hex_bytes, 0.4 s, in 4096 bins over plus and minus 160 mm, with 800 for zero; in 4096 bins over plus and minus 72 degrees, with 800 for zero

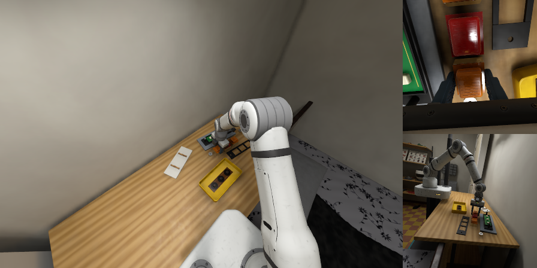R 109 724 483, 1 100 -1, 55 -1 -84, 45. Base. Head 45 50. Camera 1633, 0 77 64, 100 0 0

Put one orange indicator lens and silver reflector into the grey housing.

83F6125C1800800800A24800800800800800
